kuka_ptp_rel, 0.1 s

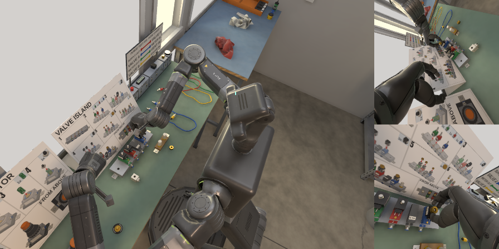R joints 104 22 -116 118 55 -81 119, 438 -67 103, -1 0 -100, 96 -27 -1, 21, tips 14 29 124, 25 65 126, 5 64 124, -10 43 56, -22 42 51. L joints 61 68 -46 116 97 -64 -56, 448 239 219, 46 1 -89, -2 100 0, 50, tips 15 -15 124, 24 -79 126, 6 -79 125, -10 -40 66, -22 -39 59. Torso joints 289. Base. Camera 92 487 1065, 14 -59 -79, -89 -43 17

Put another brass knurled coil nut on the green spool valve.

R: PTP_REL {A1 0.89, A2 3.43, A3 -1.55, A4 0.44, A5 -1.77, A6 9.11, A7 -10.95}
R: SET_middle({middle_x 1.0, middle_y 0.9, middle_z 0.6})
R: SET_ring({ring_x 0.0, ring_y -0.5, ring_z 1.5})
R: SET_little({little_x 0.0, little_y -0.5, little_z 1.1})
L: PTP_REL {A1 -0.02, A2 0.01, A3 0.00, A4 -0.03, A5 0.03, A6 0.01, A7 -0.05}
L: GRIP(49.5)
